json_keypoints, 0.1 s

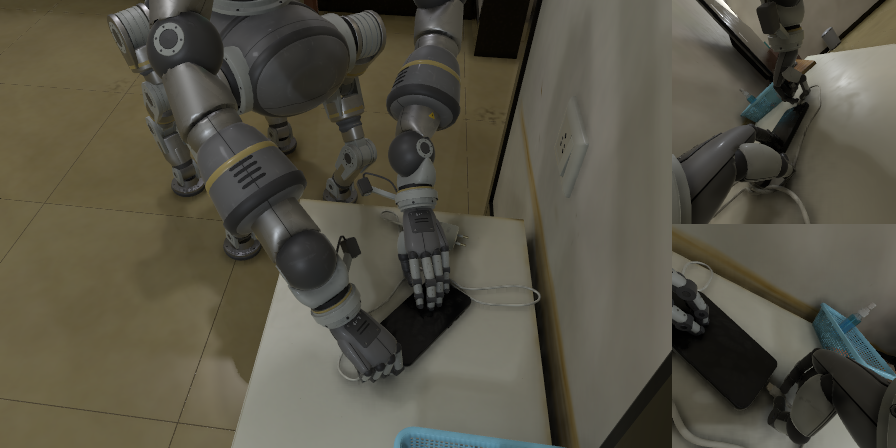R 815 -285 1, -3 7 -100, 97 25 -1, 1, tips 16 28 91, 16 46 92, 5 38 52, -9 36 47, -18 35 42. L 732 -139 -4, 24 -14 -96, -83 49 -28, 36, tips 19 -52 89, 17 -98 100, 2 -102 101, -11 -97 100, -24 -87 86. Camera 1138 -594 704, -58 43 -70, 60 80 0
{"right": {"points": [818.5, -294.0, 120.4, 805.1, -288.0, 0.9, 825.4, -282.7, 0.7], "thumb": [16.1, 28.1, 90.9], "index": [15.6, 45.7, 91.9], "middle": [5.2, 37.7, 52.4], "ring": [-8.6, 35.7, 47.3], "little": [-18.3, 34.7, 42.5]}, "left": {"points": [703.4, -122.1, 111.4, 709.1, -125.7, -11.6, 755.2, -152.6, 3.9], "thumb": [19.4, -51.7, 89.0], "index": [16.9, -97.9, 100.2], "middle": [1.9, -101.9, 100.6], "ring": [-10.9, -96.6, 99.9], "little": [-24.4, -86.8, 86.2]}}

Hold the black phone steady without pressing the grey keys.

{"right": {"points": [819.8, -294.9, 117.0, 806.3, -288.6, -2.5, 825.7, -283.6, -2.7], "thumb": [17.9, 42.4, 82.6], "index": [18.1, 34.7, 85.0], "ring": [-8.7, 35.8, 47.2], "little": [-18.0, 34.8, 42.3]}, "left": {"points": [705.3, -120.7, 89.8, 709.0, -123.5, -31.8, 743.4, -143.3, -23.6], "thumb": [19.8, -50.1, 89.9], "index": [17.5, -89.6, 104.6], "middle": [3.4, -90.1, 105.8], "ring": [-10.6, -90.1, 102.1], "little": [-23.6, -87.9, 85.8]}}
